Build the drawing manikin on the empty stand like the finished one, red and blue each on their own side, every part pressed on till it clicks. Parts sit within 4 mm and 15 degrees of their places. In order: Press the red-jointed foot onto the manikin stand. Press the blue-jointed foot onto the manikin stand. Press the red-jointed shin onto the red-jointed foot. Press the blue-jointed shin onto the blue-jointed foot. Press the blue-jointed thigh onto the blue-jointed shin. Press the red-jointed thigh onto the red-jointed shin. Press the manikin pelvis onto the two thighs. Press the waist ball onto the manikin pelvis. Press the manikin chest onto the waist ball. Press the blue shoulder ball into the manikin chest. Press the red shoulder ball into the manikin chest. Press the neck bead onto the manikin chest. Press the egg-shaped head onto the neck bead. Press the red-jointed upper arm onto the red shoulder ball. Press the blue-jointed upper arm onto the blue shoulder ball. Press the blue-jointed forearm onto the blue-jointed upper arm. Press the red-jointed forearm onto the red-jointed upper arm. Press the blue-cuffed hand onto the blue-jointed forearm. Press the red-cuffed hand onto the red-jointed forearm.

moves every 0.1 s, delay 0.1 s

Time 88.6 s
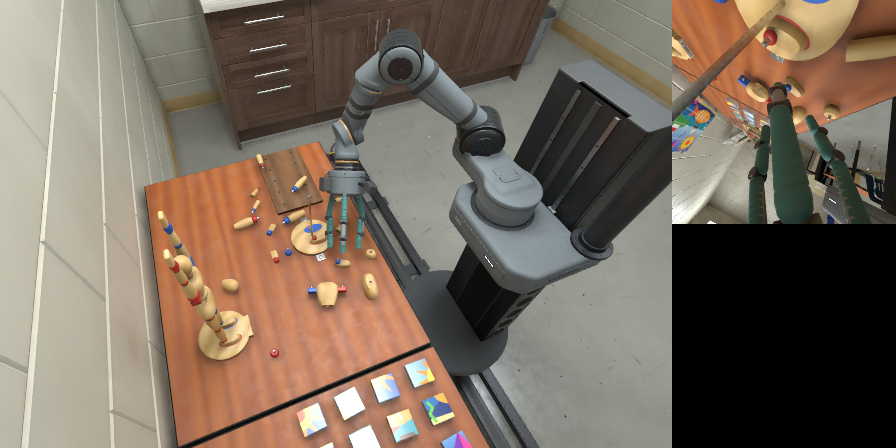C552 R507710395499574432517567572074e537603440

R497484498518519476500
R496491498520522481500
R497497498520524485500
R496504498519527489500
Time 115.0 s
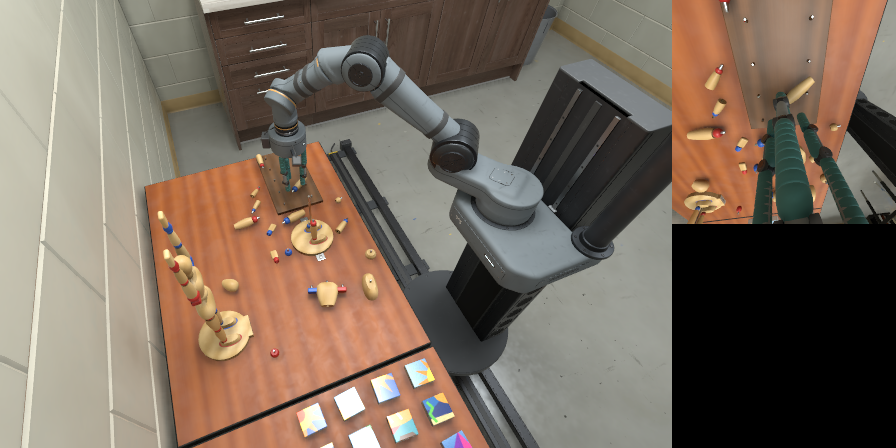C552 R469715457500600500549500587043e517610441

hold
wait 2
R500506500
R500512500501501499500
R499518500
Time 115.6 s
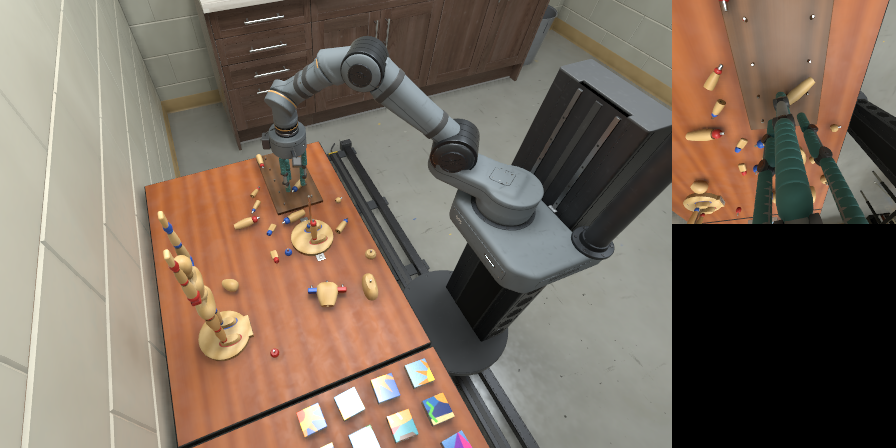C552 R469717457501600500549499587043e516612441

R499520500501501500500
R500515501
R501508501
R500503500
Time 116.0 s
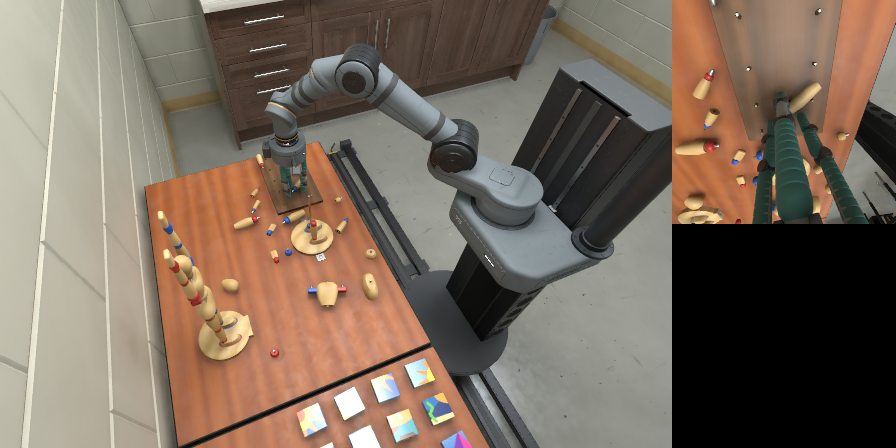C552 R469724457501600501550499587043e513615441

hold
hold
hold
R500500500500500500460
R500500500500500500460
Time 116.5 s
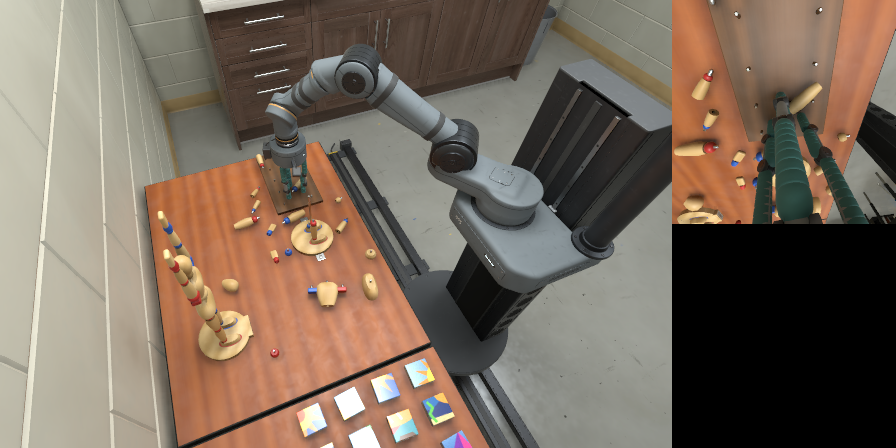C552 R469724457501600501550499587042e513615441

R500500500500500500460
R500500500500500500464
hold
hold
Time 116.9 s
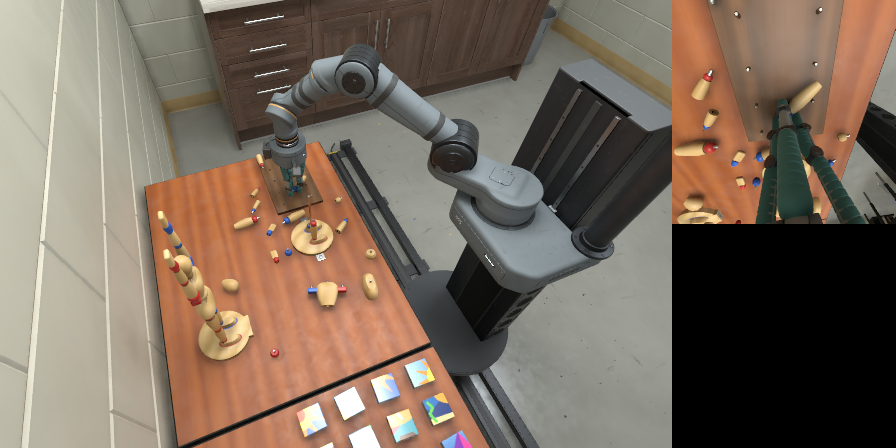C552 R469724457501600501550499587020e513615441

hold
hold
R500498500
R500495500
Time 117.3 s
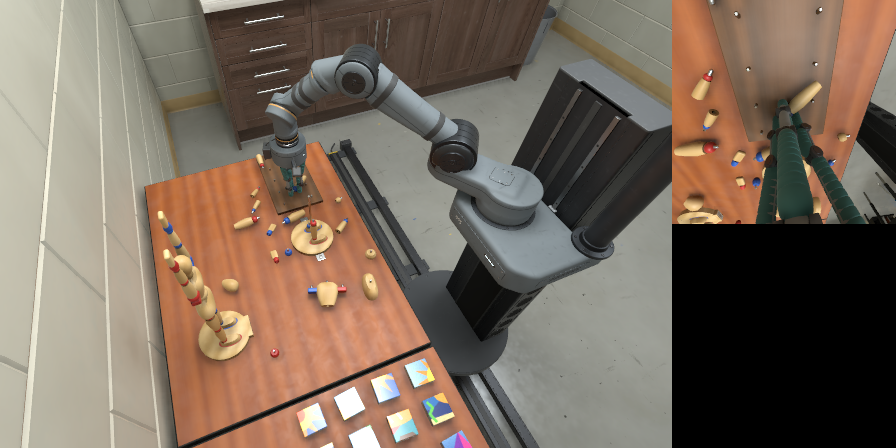C552 R469724457501600501550499587019e513615441

R500489500
R501482500499500500500
R505480497496499497500
R512483492491497493500
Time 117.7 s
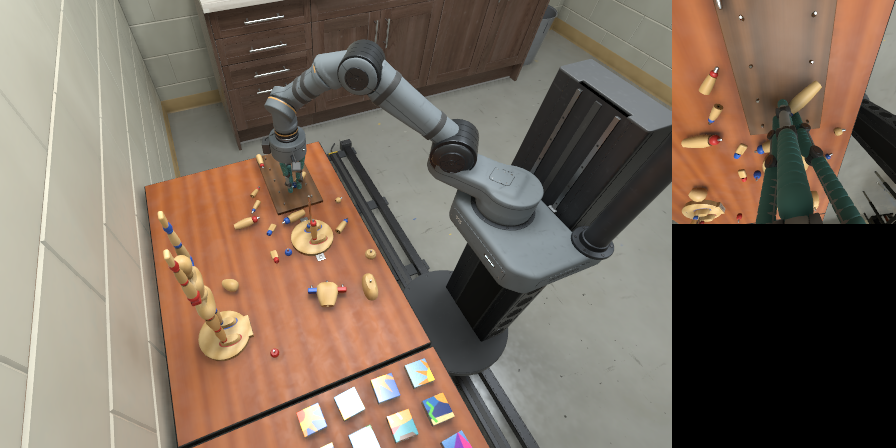C552 R470717456502600499549500587019e515612441

R519491485484494490500
R526498477476491489500
R527501472470491490500
R524499470467492493500
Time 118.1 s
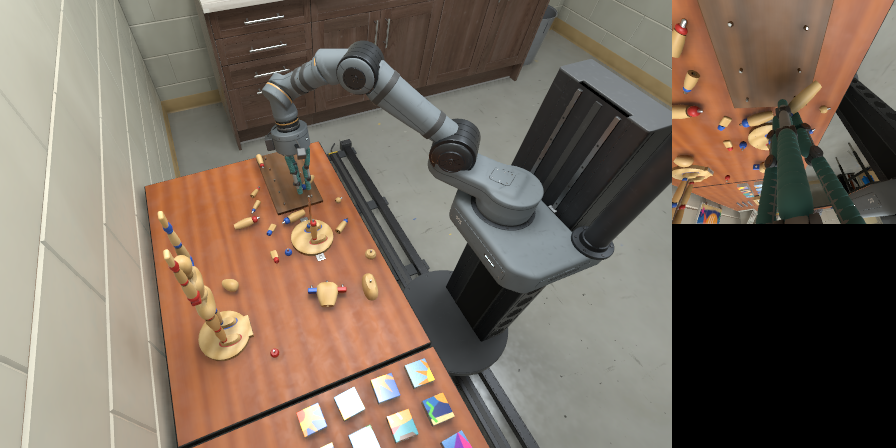C552 R479715447517594469541521589019e514618449

R520495470465493497500
R515490470464495502500
R510487473464498506500
R506484477466501510500
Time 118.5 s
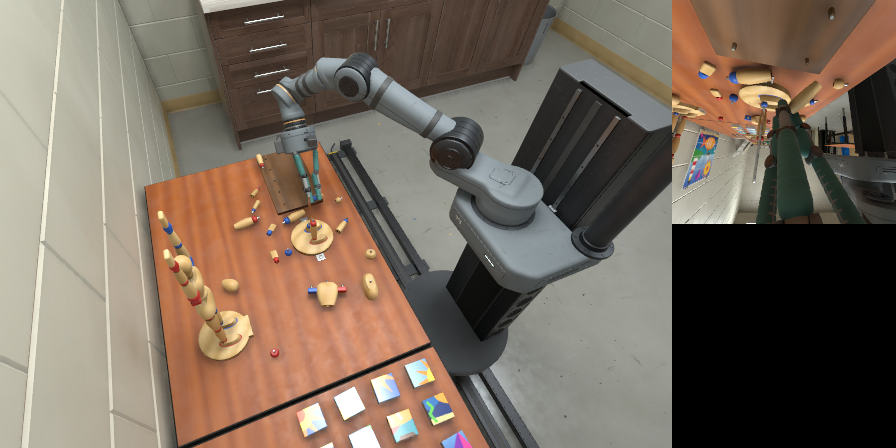C552 R486711435520567429533564570019e514632461

R502482481467503513500
R498480484469506516500
R495480489471509518500
R493480492474511518500
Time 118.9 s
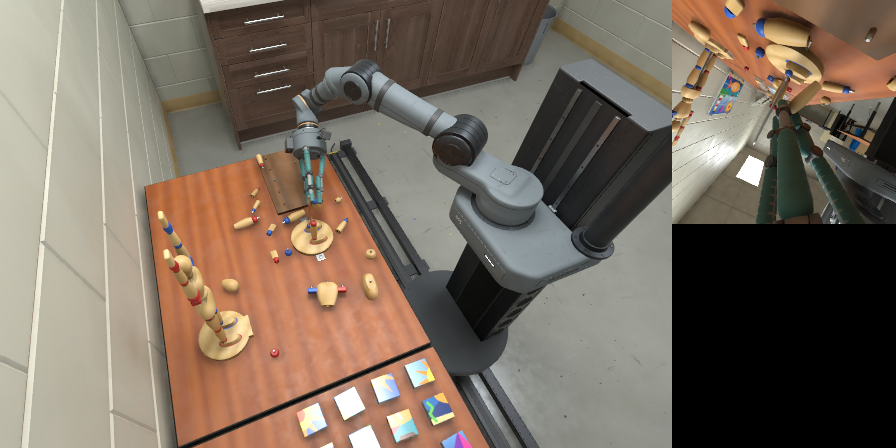C552 R485703428501531405518593531019e519641471

R493485492480510516500
R493493487486508512500
R495499485492505507500
R497503487497502503500
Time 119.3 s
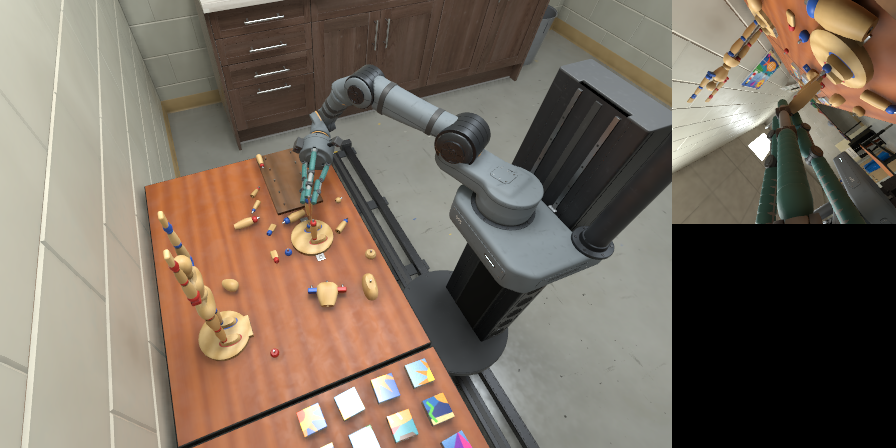C552 R482699423485508401502600507019e520646473

R499503491
hold
R500501498
hold
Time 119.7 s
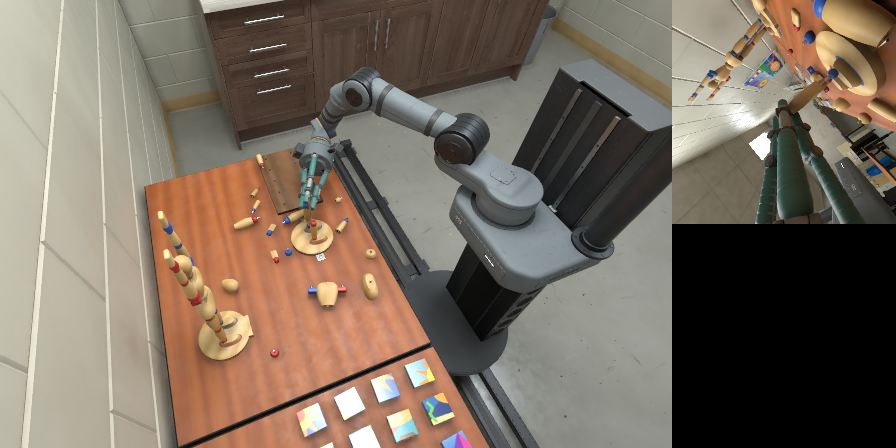C552 R482700420485507401501600507019e519646472

R500500500
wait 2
R501503499499500498500
R502505498498500497500
R501505499
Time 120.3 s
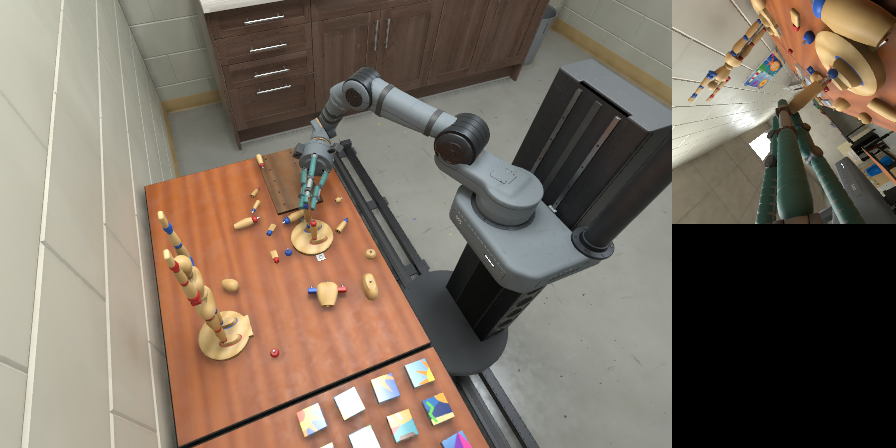C552 R482700420485507401503600506019e519647472

R500504500
R500504500
R500503500
R500502500
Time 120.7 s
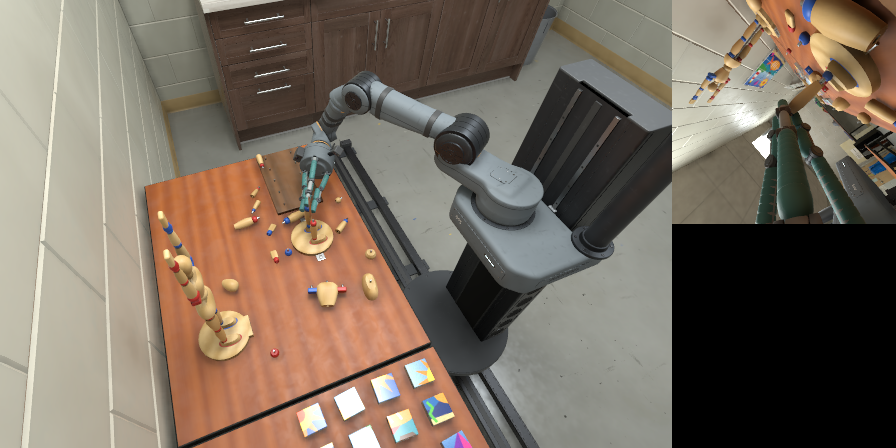C552 R482702420485506401504600505019e519649472

R500502500
hold
hold
hold
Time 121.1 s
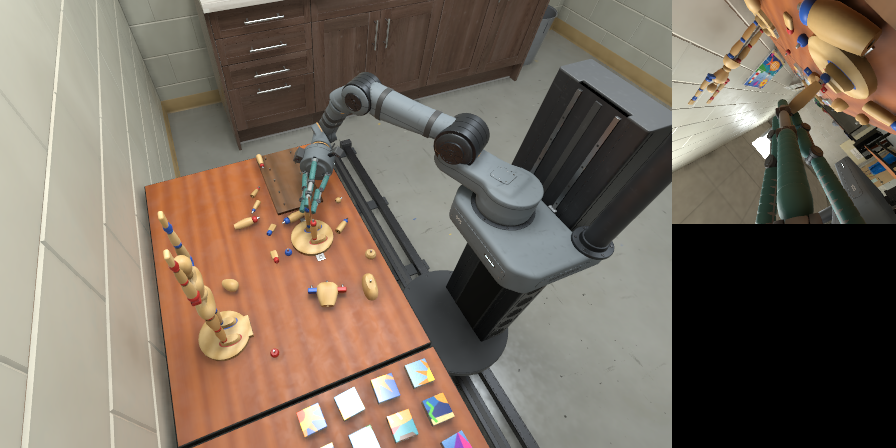C552 R482703420485506401504600506019e519650472

R500501500
R500503500
R500505500
R500505500
R500504500501500499500
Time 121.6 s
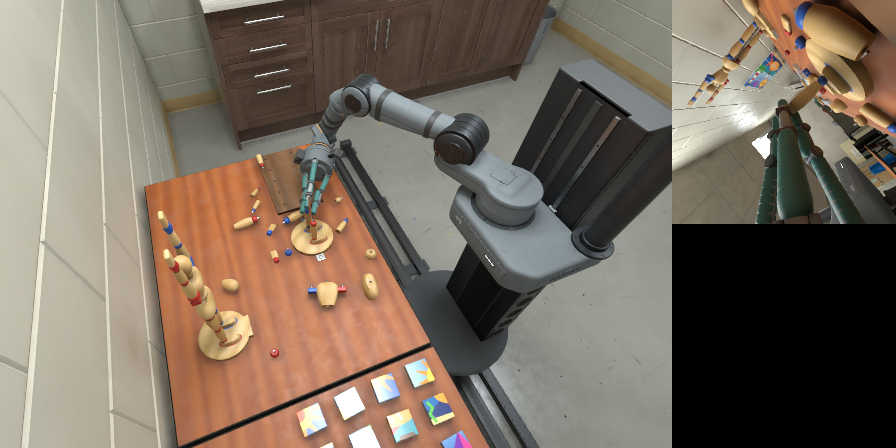C552 R482704420485506401504600505019e519651472

R501506500502500499500
R501508500503499499500
R501509500
R501509500503499500500
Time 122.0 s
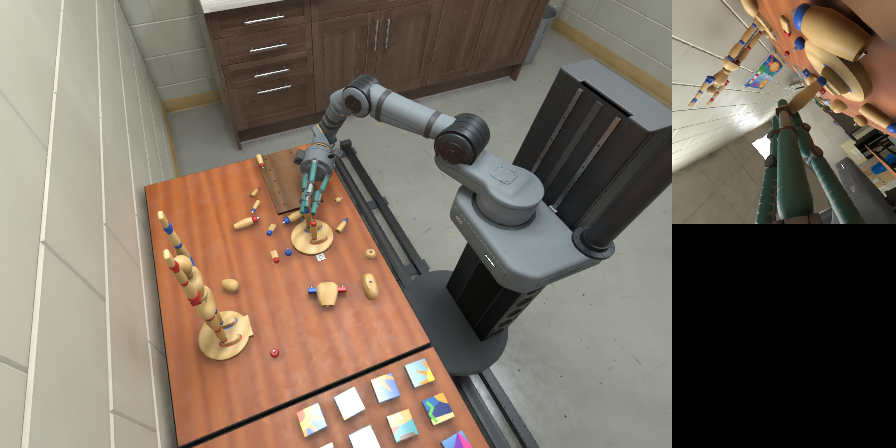C552 R482704420485506401505600506019e519651472

hold
hold
R501505500502499500500
R501502500501500500500
R501500500
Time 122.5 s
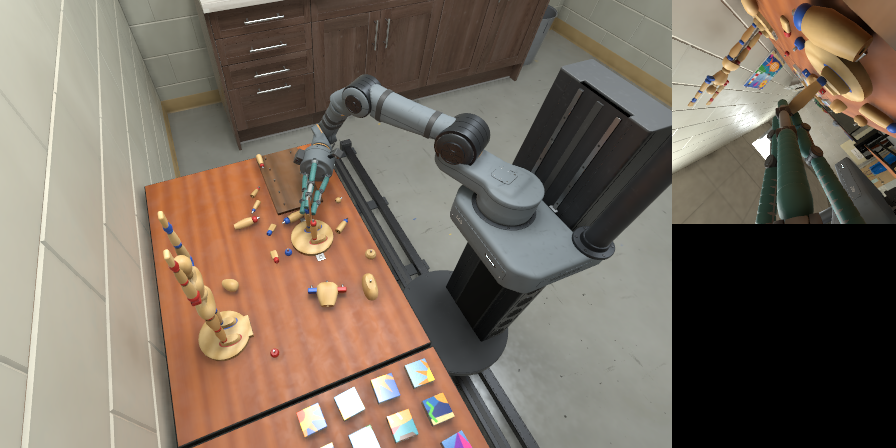C552 R482704420485506401504600506019e519651472

R501498500500500500500
hold
hold
hold
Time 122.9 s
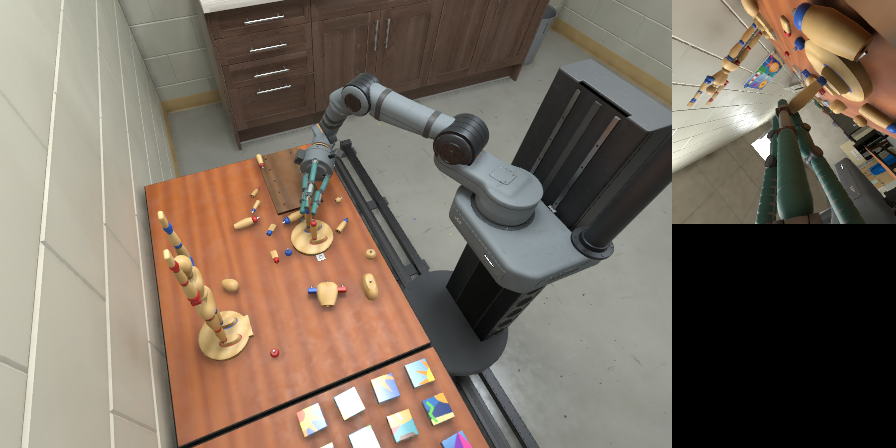C552 R482704420485507401504600506019e519650472

R500498500499499500520
hold
R501499500500500500500
hold
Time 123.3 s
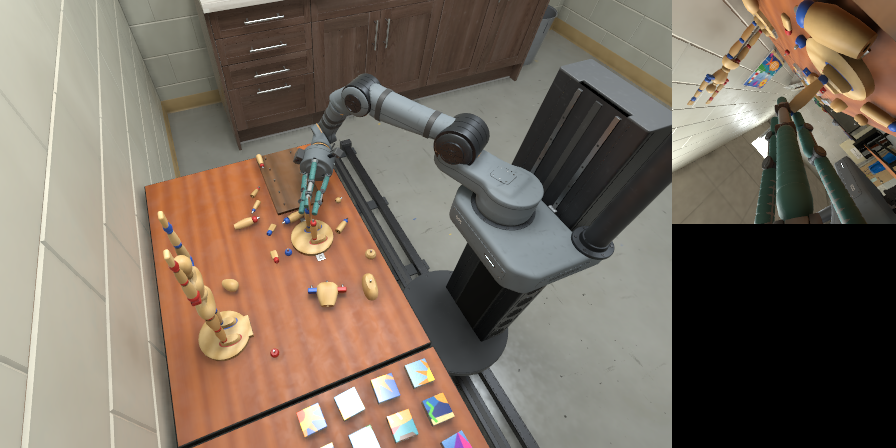C552 R482704420485506401504600506036e519650472

hold
R500501500
R500501502
R500500504
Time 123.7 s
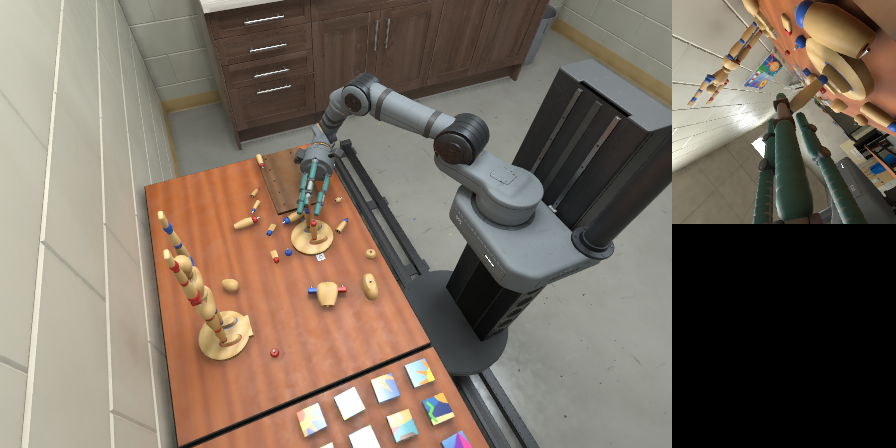C552 R482704420485506401504600506039e519650472

R501498509
R502497515
R503494518502498497500
R502491517505496493500
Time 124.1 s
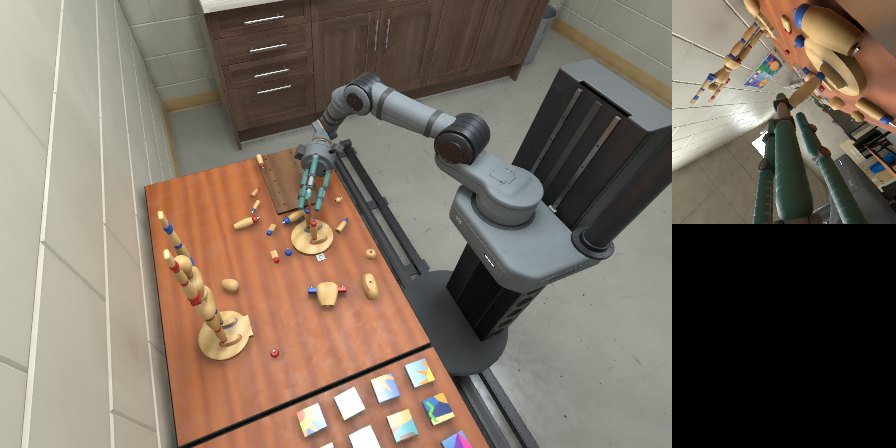C552 R483702426486508401506600507039e521651475

R500490510510494487500
R499492501515492482500
R497495495519491479500
R495498494522493478500
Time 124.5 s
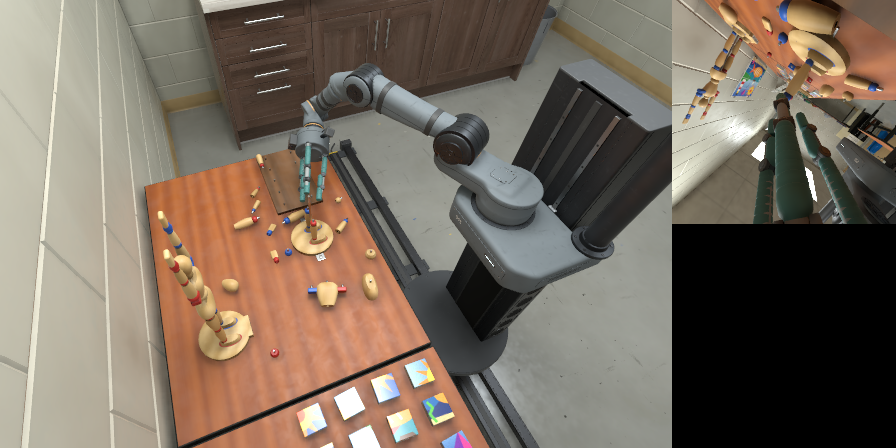C552 R483699428502529404528592528039e518641470

R493501496524496479500
R492503499525498481500
R489506501527502483500
R485509503529505485500
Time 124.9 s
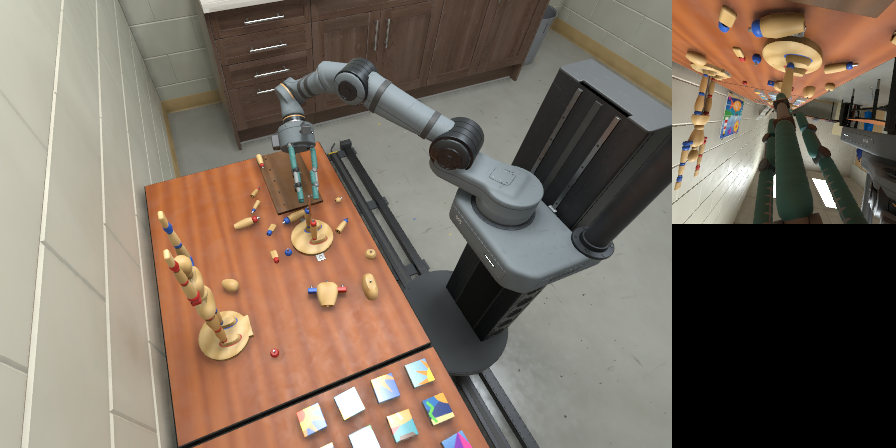C552 R479700427517560422550563559039e512631458

R483510504529508488500e491483472
R480512506529510491500
R477514507528513495500
R474517505527515499500
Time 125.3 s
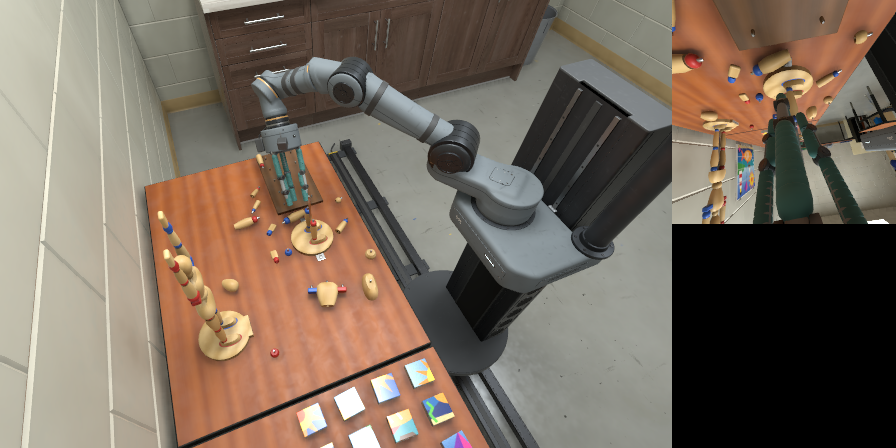C552 R471705430519585450567526570039e509625445

R477519503523514501500
R483521501517511502500
R490520500511507502500
R496515498505503501500
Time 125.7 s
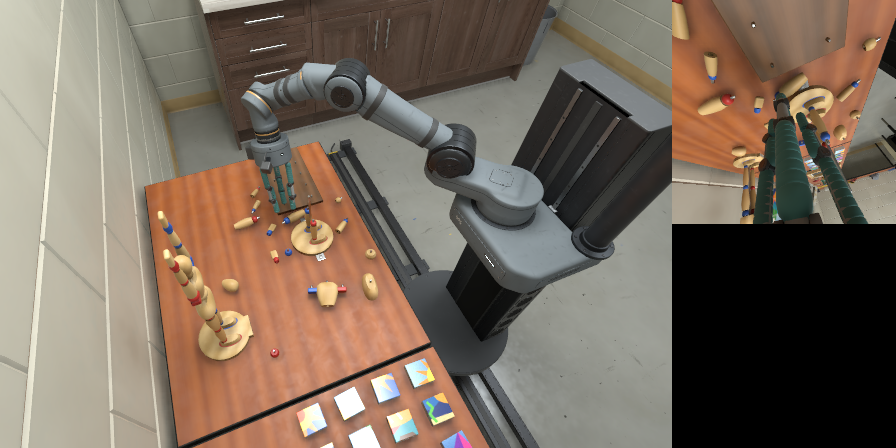C552 R463714431511595472577510563039e507621436

R499508498
R501504499
hold
R500501500
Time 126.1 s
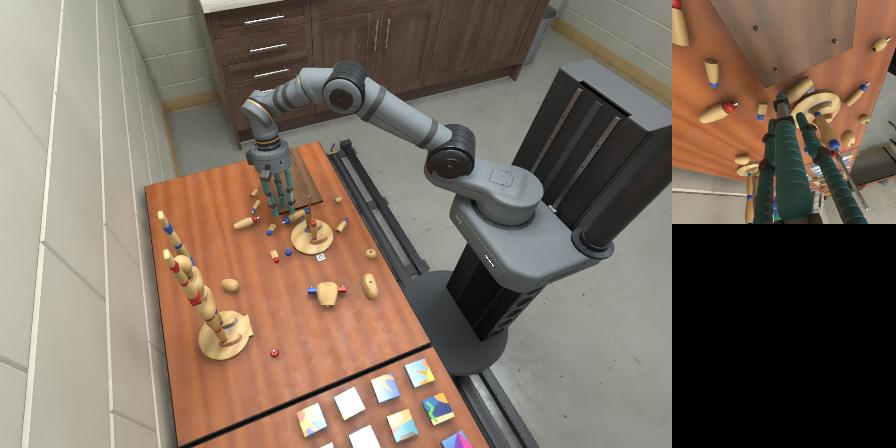C552 R463716430511596473578509562039e507621435

hold
hold
hold
R501506498501502499496
R501513496502503499500
